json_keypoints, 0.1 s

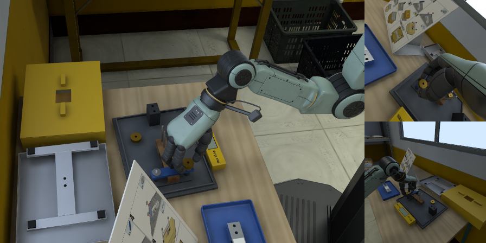R 497 256 74, -1 1 -100, 70 72 0, 32, tips 21 30 149, 30 80 150, 8 81 150, -14 50 71. Base. Camera 444 925 951, 8 -67 -74, -98 -20 8
{"arm": {"points": [497.7, 254.8, 194.2, 479.0, 237.2, 74.2, 515.1, 274.3, 74.3], "thumb": [20.7, 30.0, 148.8], "index": [30.4, 80.4, 149.7], "middle": [8.0, 81.3, 149.9], "ring": [-14.1, 50.3, 71.0]}, "base": [0.0, 0.0, 0.000]}

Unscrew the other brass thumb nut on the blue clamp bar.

{"arm": {"points": [496.8, 256.3, 193.6, 473.9, 243.6, 73.7, 518.5, 269.1, 73.5], "thumb": [20.1, 30.6, 148.8], "index": [30.6, 80.4, 149.8], "middle": [8.0, 82.0, 149.9], "ring": [-13.5, 48.3, 78.0]}, "base": [-0.1, 0.0, 0.000]}
